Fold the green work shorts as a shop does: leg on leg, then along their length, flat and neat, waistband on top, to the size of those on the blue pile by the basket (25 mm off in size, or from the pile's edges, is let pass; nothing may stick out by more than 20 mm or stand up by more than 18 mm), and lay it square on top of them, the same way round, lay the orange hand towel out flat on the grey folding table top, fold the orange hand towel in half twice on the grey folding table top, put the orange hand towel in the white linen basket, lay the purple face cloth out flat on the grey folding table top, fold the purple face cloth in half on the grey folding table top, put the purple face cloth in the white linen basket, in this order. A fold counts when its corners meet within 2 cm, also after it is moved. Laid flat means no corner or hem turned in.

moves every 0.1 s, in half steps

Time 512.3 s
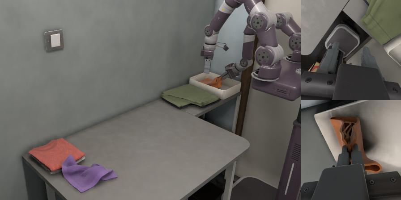C526 R632705768450570552543571445009e666597732 L588660675500600500526500597049e618548643

R512512489485500487500
R513512490485500487500
R512514489485500484500
R512514489485500484500
R511514491486500485500
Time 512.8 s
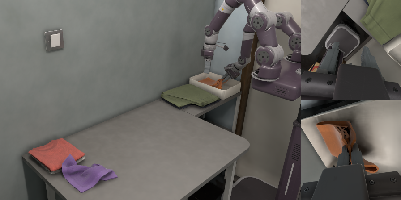C526 R635709765460581542551558437009e666594732 L588660675500600500526500597049e618548643

R511516491486500485500
R511516491486500485500
R511516491486500485500
R509520489488498487500
R509520489488496487500
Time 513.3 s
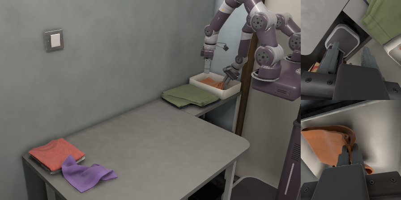C526 R638715763470590532558544432009e665595733 L588660675500600500526500597049e618548643

R508520491489496488500
R508518491489496488500
R507514492492496491500
R504508495495498493500
R504504495
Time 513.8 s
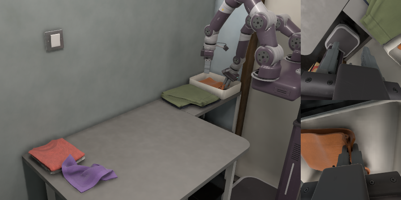C526 R639719762477594526563535431009e665598733 L588660675500600500526500597049e618548643

R503500497
hold
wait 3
R501498498500500500510
hold
R503498497498498499517
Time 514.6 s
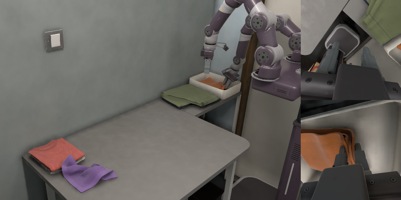C526 R639719762477594526563535431019e665598733 L588660675500600500526500597049e618548643

hold
R501496498500500500520
R503494497
R504490495500500500504
R504486495
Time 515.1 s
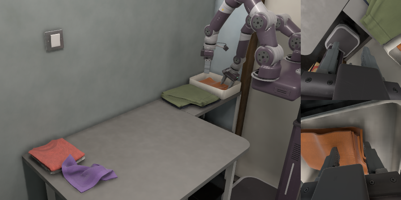C526 R639718762477594525564534431054e665597733 L588660675500600500526500597049e618548643

R504484495
R504480495498500499500
R504476495497500497500
R504472495497500497500
R504472495497500497500
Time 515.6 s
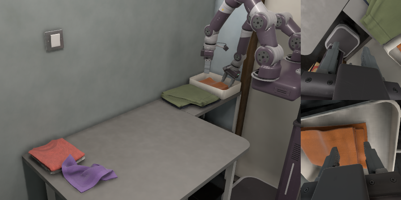C526 R640712761478595524564533430054e666591732 L588660675500600500526500597049e618548643

R504474495
R501476496498500499500
R501476496497500497500
R501476496
R501476496498500499500
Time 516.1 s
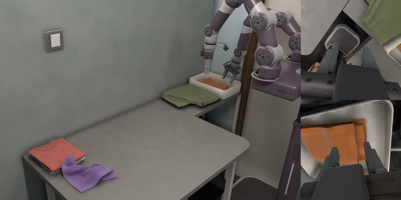C526 R641706760480595522565530430054e667585730 L588660675500600500526500597049e618548643

R500476494497500497500
R498476493
R498476493498500499500
R498476493498500499500
R497476492497500497500
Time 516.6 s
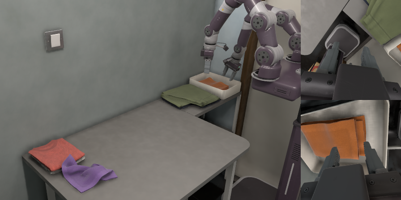C526 R640700759481596520565528429054e668580728 L588660675500600500526500597049e618548643

R497476492
R495476493498500499500
R495478493498500499500
R497482492
R497484495498500499500
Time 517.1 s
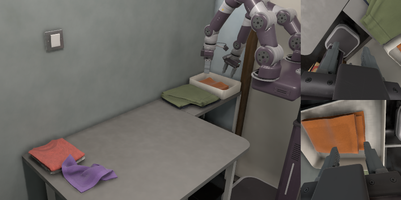C526 R639694757483597518566525429054e668575726 L588660675500600500526500597049e618548643

R498490496
R500494497
hold
hold
R500498500500500500496
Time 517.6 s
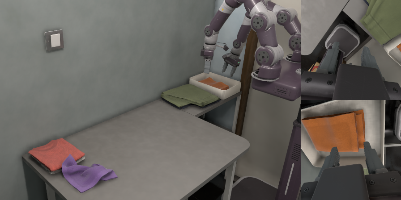C526 R638693756483597518566525429054e668574725 L588660675500600500526500597049e618548643

R492500509503500503500
R483500520506500505491
R473502532509500508500
R463504540512500510489e503530497 Le497502503
R457506547515500513500e508544491 Le497502503
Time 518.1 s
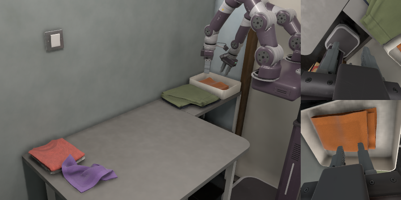C526 R632694763478595523564532430030e668578726 L588661675500600500526500597049e618548643

R454508550517500514490e507550492 Le497502503
R456512551517500514500e503554497 Le497500503
R456516551515500513494e500558500 Le496500505
R456518551514500512500e497562503 Le496500505
R456522551514500512495e496568505 Le496500505
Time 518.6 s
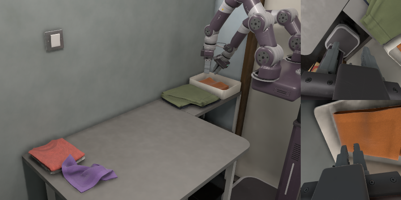C526 R620698777467588535560548436014e668593725 L588660675500600500526500597049e618548643

R458530548514500512500e493574508 Le496500505
R460536547512500510500
R463538542511500509500
R469536536511500509492
R476528527508500507500
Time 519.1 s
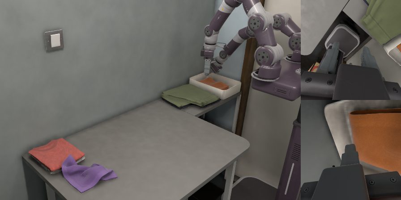C526 R609708789460581543555559441000e666612728 L588660675500600500526500597049e617548643

R483520520506500505500
R489510509
hold
hold
hold
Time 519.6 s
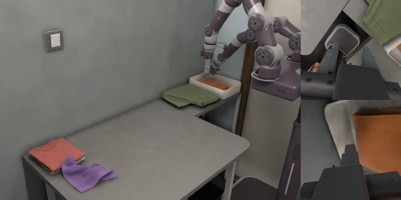C526 R606711792458579545554562442000e666617729 L588660675500600500526500597049e617548643

hold
R501500498e503510497
R501504498e504516495 Le500504500
R501508498
R501510498
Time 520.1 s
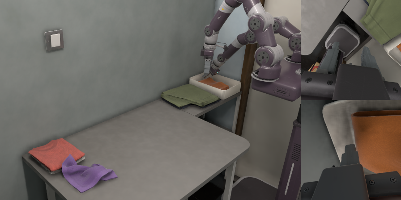C526 R606712792458579545554562442000e666620728 L588660675500600500526500597049e618548643

R501512498
R501510498
R501508498
R501508498
R501506498
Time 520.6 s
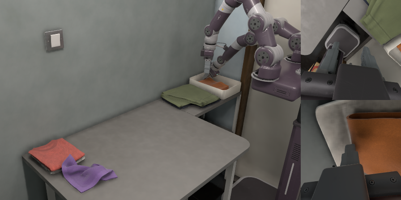C526 R606716792458579545554562442000e666623728 L588660675500600500526500597049e618548643

R501504498
R503502497
R504500495
R507498492
R508498491
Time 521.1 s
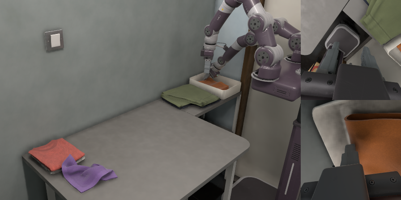C526 R607716791458579545554561442000e666623728 L588660675500600500526500597049e618548643

R509498489e508502491
R509498489e509506489
R508498491
R505498494
hold
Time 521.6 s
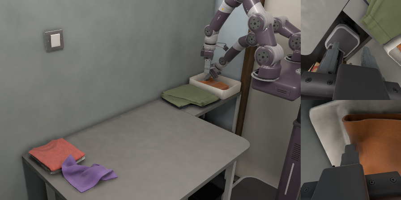C526 R609716789458579545554562442000e668623726 L588661675500600500526500597049e617548643

hold
hold
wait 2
R501486496
R501474496
R503468497
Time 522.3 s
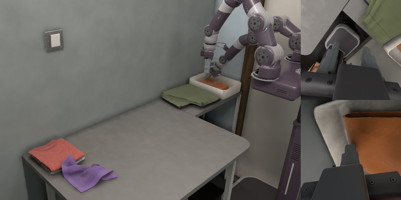C526 R609713789458579545554562442000e668621726 L588660675500600500526500597049e617548643

R505470494498502499510
R512476486492502493500e492458509 Le497502500
R520484480486500488507
R528490471482500482500
R530492465474500478508
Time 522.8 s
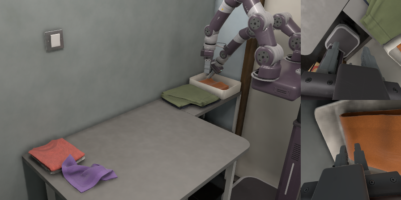C526 R614709784467587536559549436025e667610727 L588660675500600500526500597049e617548643

R533494462471500475500
R531496464473500476506
R529498467474500478500
R527500468476500479506
R526500473477500480500
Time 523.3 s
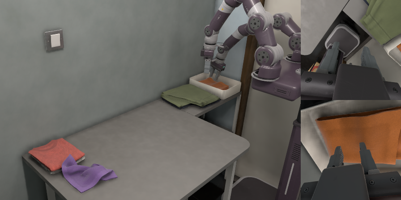C526 R621708776486598515566520428037e666606729 L588660675500600500526500597049e617548643

R525500474479498479505
R524502476480498480500
R520502477482500484503
R516502482485500487500
R512500486489500491500
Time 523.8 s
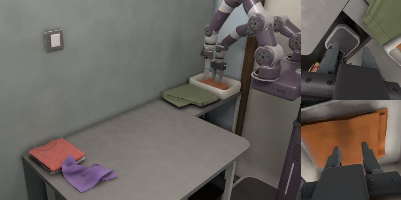C526 R626709770501600499568498427045e664609731 L588660675500600500526500597049e617548643

hold
R503498497498500499500
hold
hold
B501500500
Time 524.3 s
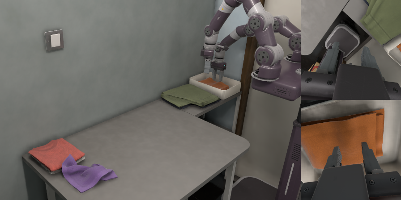C526 R627709770502600497568496427045e664610731 L588660675500600500526500597049e617548643

B509500500
B522500500
B535499500
B540499499
B537500499
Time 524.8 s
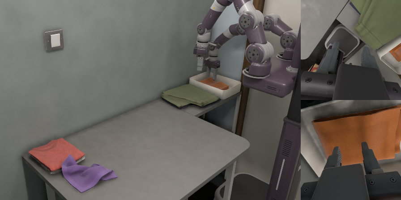C526 R616710781502600497568496426045e655610740 L578661686500600499526500597049e608548653

B526500500
B512500500
L512492486
hold
hold
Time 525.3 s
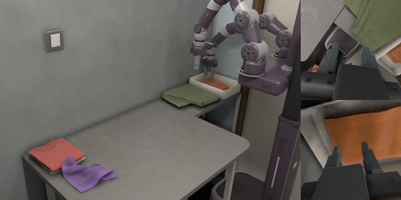C526 R614708783502600498568497426045e650609745 L576660688500600500526500596049e604547657

hold
hold
hold
hold
hold
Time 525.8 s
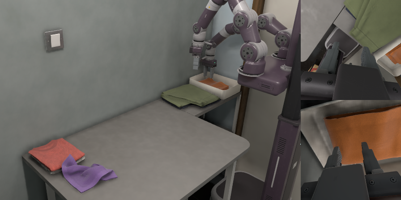C526 R613709784502600497568497426045e650610745 L575660689500600500526500596049e604548657

hold
R500502500
R499504502
R499504502
R499506502
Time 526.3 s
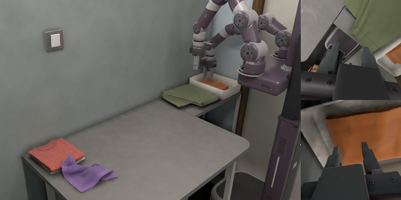C526 R613710785502600497568496426045e650611745 L575661689500600500526500596049e604548658

R500508500
R499510502
R499510502e496512505
R500512500e495510506
R500510500e495508506
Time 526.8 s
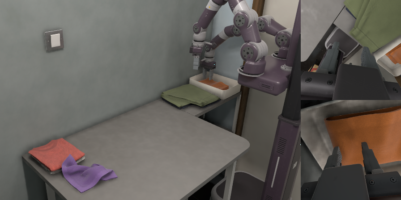C526 R612714785502600497568496426045e649614746 L575661689500600500526500596049e604548658

R501512498
R501512498
R501512498
R503510497
R504508495
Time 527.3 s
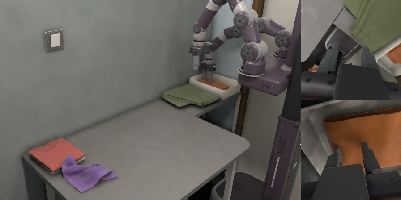C526 R613717785502600497568496426045e649617747 L575661689500600500526500596049e604548657

R504502495
R505500494
R507498492
R508498491
R509498489
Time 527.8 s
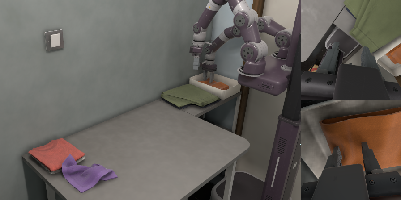C526 R614718784502600497568497426045e649615746 L575661689500600500526500596049e604548658

R512498486
R512498486
R512498486
R509498489
R508498491
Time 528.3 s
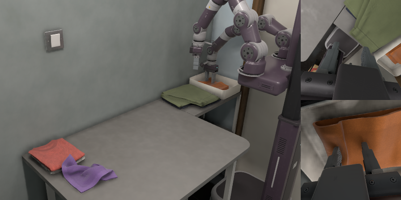C526 R616718781502600497568497426045e650612745 L575661689500600500526500596049e604548658

hold
hold
hold
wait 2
R501498498500500500460
R501498498500500500460
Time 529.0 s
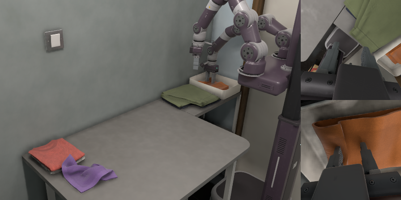C526 R617718781502600497568496426024e650612745 L575661689500600500526500596049e604548658

R501498498500500500460
hold
hold
R501500498
R501502498
R501502498
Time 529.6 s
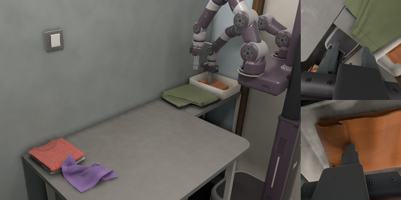C526 R617718781502600497568496426000e650612745 L575661689500600500526500596049e604548658

R501502498
R501502498
R501504498
hold
R501502498
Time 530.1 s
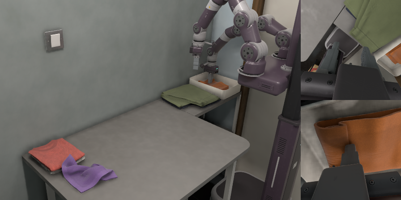C526 R617719781502600497568496426000e650614745 L575661689500600500526500596049e604548658

R501502498
R501502498
hold
R501500498
R501502498
hold
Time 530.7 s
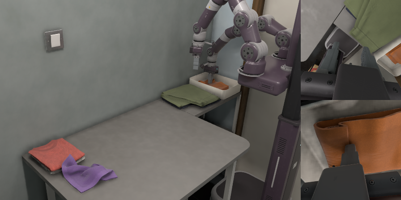C526 R617720780502600497568496426000e650614745 L575661689500600500526500596049e604548658

hold
R501500498
R501502498
hold
hold
hold
R501502498
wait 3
R501502498
hold
hold
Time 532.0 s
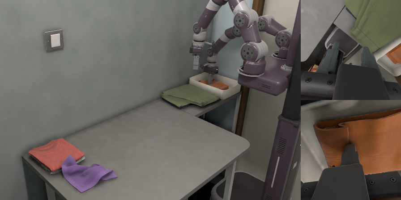C526 R617721780502600497568496427000e650615746 L575660689500600500526500596049e604548658

hold
hold
hold
R501502498
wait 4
R503502497500500500516
R504502495
R505502494500500500526
R505502494
R505502494500500500527
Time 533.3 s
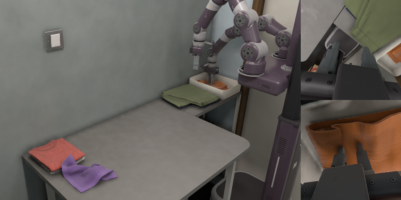C526 R617721780502600497568497427036e650614745 L575660689500600500526500596049e604548658

R505502494
R505502494500500500510
R507502492
R507502495500500500511
R508502494
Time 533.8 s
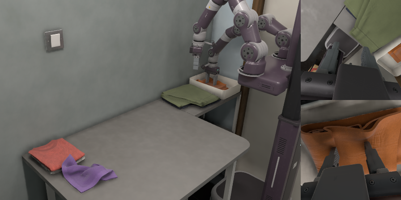C526 R618721779502600498568497427056e650613745 L575661689500600500526500596049e604548658

R505502494498500499510
R507502492
R505502494498500499510
R507502492
R505500494
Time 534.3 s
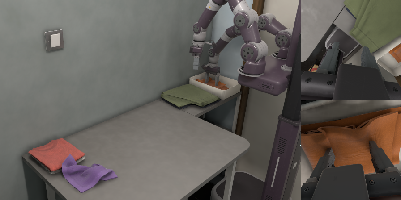C526 R619720778502600498568497426076e650612745 L575661689500600500526500596049e604548658

R505496494
R504494495
hold
R503498497
R503498497500500500500
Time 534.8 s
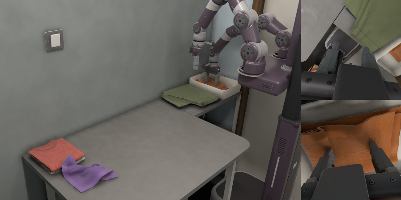C526 R619720778502600497568497426076e650611745 L575660689500600500526500596049e604548658

hold
hold
R501492498
R501484498500500500497
R501478498
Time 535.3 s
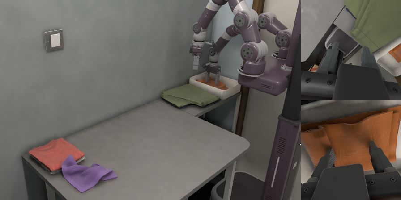C526 R619718777502600498568497426073e650609744 L575661689500600500526500596049e604548658

R500472500
R501472498498500499500
R500476500
R497484503
R493488508502500501495
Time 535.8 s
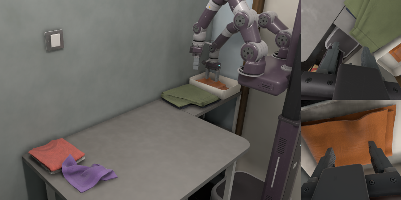C526 R619712778502600497568496426073e651605744 L575660689500600500526500596049e604548658

R487490515503500503500
R480492520503500503497
R479494521503500503500
R479496521505500504500
R484498518
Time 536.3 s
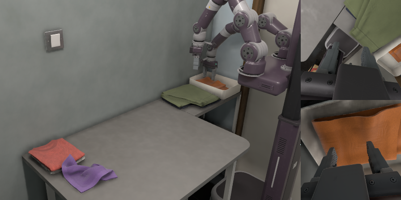C526 R613711784500600500568500426065e650607745 L575661689500600500526500596049e604548658

R487498515503500503500
R493498508
hold
hold
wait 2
R501500498
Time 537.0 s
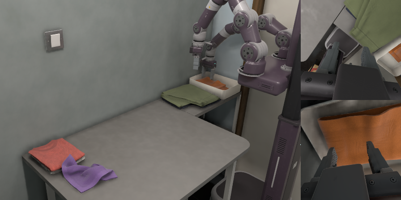C526 R612711785499600501568501426065e649609746 L575660689500600500526500596049e604548658

R501504498
R500506500
R500508500
R499508502
R500510500
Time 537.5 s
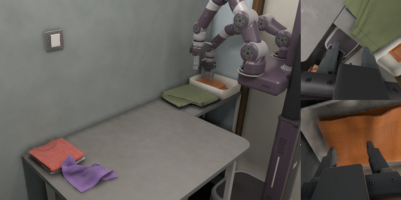C526 R612713786499600501568501426065e649611746 L575661689500600500526500596049e604548658

R501512498
R500510500
R501512498
R501512498
R501510498
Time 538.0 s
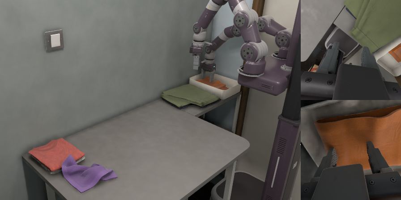C526 R611717786499600501568501426065e649615746 L575661689500600500526500596049e604548657

R503506497
R505502494
R507500492
R508498491498500499500
R508498491
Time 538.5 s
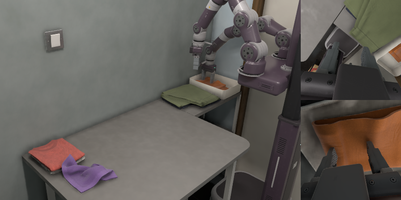C526 R613718785499600501568501426065e649615746 L575660689500600500526500596049e604548658

R509498489498500499500
R510498488497500497500
R512498486
R512498486497500497500
R510498488
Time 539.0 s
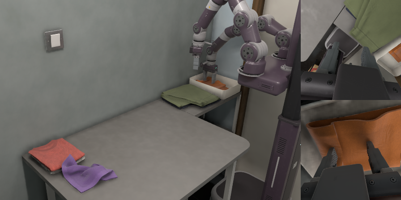C526 R615718782501600498568498426065e649613746 L575661689500600500526500596049e604548658

R508498491
hold
hold
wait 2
R501500498
R501504498
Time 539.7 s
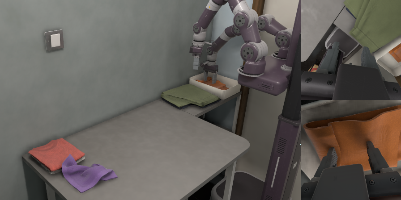C526 R616718781502600498568497426065e649612745 L575661689500600500526500596049e604548658

R501504498
R501504498
R501502498
R501502498
R501502498
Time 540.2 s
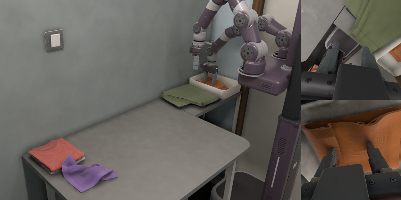C526 R616719781502600498568497426065e649614745 L575660689500600500526500596049e604548658

R501502498
hold
R501502498
hold
hold
